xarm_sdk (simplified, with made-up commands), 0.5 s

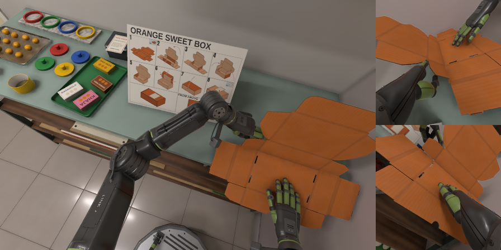R 483 -148 817, 38 7 -92, 90 20 39, 32, tips 56 104 74, 27 144 96, 3 158 96, -19 145 97, -40 123 85. L 624 79 923, 19 -7 -98, -33 93 -14, 58, tips 23 -75 100, 23 -143 96, 4 -155 101, -9 -38 59, -21 -38 55. Base. Camera 276 140 1510, 43 19 -89, 51 -86 6
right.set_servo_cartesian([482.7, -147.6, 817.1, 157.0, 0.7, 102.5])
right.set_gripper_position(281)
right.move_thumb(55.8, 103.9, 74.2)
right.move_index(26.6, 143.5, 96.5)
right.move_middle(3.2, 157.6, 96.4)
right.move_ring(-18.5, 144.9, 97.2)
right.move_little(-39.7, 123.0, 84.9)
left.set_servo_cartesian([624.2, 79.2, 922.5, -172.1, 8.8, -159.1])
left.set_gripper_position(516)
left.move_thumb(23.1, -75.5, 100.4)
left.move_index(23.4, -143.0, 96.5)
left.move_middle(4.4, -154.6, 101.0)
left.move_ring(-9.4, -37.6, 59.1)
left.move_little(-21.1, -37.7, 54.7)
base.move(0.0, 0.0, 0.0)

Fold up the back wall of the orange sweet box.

right.set_servo_cartesian([482.8, -147.9, 801.3, 162.6, 0.2, 103.0])
right.set_gripper_position(127)
right.move_thumb(55.1, 103.7, 73.9)
right.move_index(27.6, 138.0, 102.0)
right.move_middle(5.6, 138.6, 115.2)
right.move_ring(-16.3, 138.6, 104.6)
right.move_little(-40.1, 123.3, 85.0)
left.set_servo_cartesian([615.1, 73.6, 921.6, -175.1, 8.6, -162.6])
left.set_gripper_position(504)
left.move_thumb(23.1, -75.6, 100.4)
left.move_index(33.3, -142.7, 97.0)
left.move_middle(4.5, -156.1, 98.2)
left.move_ring(-9.6, -38.1, 59.2)
left.move_little(-20.8, -37.7, 55.1)
base.move(0.3, -0.2, 0.0)
